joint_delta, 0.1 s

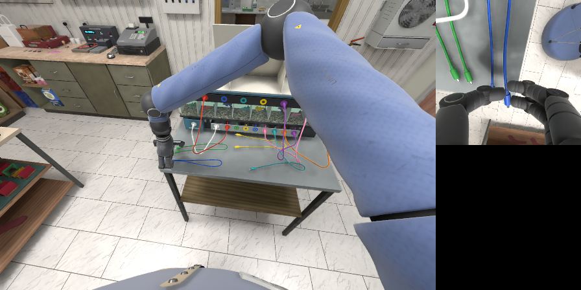R joints 104 -12 -118 95 -54 8 12, 603 318 44, 3 9 -100, -100 -9 -4, 4, tips 0 -16 158, 15 6 160, -15 14 160. Torso joints 742. Base. Camera 136 10 707, 68 9 -73, 13 -99 0

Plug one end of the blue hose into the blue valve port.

R503502503503498502501496t500504498i500497498m500496498 B500500500
